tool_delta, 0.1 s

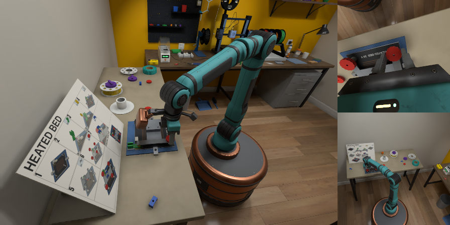R 39 516 489, 1 100 0, 14 0 -99, 40. Camera 563, 4 61 79, 100 -6 0

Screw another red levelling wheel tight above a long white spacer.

R500500500500500464496
